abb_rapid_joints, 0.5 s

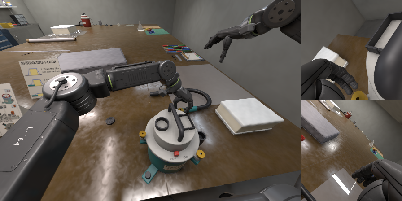R joints 142 69 -115 97 96 -61 17, 547 -347 422, 25 6 -97, 94 20 26, 81, tips 13 -10 103, 18 89 104, 3 90 105, -11 90 102, -24 88 86. L joints 98 -3 -92 74 121 -60 -40, 427 -198 221, 0 0 -100, 34 94 0, 30, tips 13 -18 105, 20 -61 106, 5 -60 106, -8 -36 48, -19 -35 44. Torso joints 754. Base. Head -8 43. Camera 136 -14 569, 72 -10 -68, -14 -99 0
T_ROB_R: MoveAbsJ [142.4,69.1,-115.4,97.3,96.5,-61.4,17.1], vmax, fine, tool0;
T_ROB_R: g_MoveTo 80.6;
T_ROB_R: Set_thumb [12.6,-10.3,103.3];
T_ROB_R: Set_index [17.7,89.0,104.3];
T_ROB_R: Set_middle [3.3,89.5,105.3];
T_ROB_R: Set_ring [-10.5,89.9,102.2];
T_ROB_R: Set_little [-23.7,87.9,85.7];
T_ROB_L: MoveAbsJ [97.7,-2.7,-91.6,73.7,120.6,-60.1,-39.8], vmax, fine, tool0;
T_ROB_L: g_MoveTo 30.3;
T_ROB_L: Set_thumb [12.7,-17.6,104.8];
T_ROB_L: Set_index [19.6,-60.8,105.6];
T_ROB_L: Set_middle [5.5,-60.3,105.6];
T_ROB_L: Set_ring [-8.1,-35.6,48.4];
T_ROB_L: Set_little [-18.6,-34.9,43.8];
Set_torso [753.8];
Set_base [0.0,0.0,0.0];
Set_head [-8.2,43.0];

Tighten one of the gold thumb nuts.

T_ROB_R: MoveAbsJ [142.4,69.0,-115.3,97.1,96.6,-61.5,17.0], vmax, fine, tool0;
T_ROB_R: Set_thumb [12.5,-10.3,103.3];
T_ROB_R: Set_ring [-10.6,89.9,102.2];
T_ROB_L: MoveAbsJ [101.1,-2.9,-90.6,72.8,123.2,-61.9,-39.6], vmax, fine, tool0;
T_ROB_L: g_MoveTo 36.3;
T_ROB_L: Set_thumb [13.0,-14.1,104.7];
T_ROB_L: Set_index [19.5,-64.1,105.6];
T_ROB_L: Set_middle [5.5,-63.4,105.5];
T_ROB_L: Set_ring [-8.1,-33.5,54.5];
T_ROB_L: Set_little [-18.0,-33.2,49.4];
Set_torso [752.7];
Set_base [0.0,0.1,0.0];
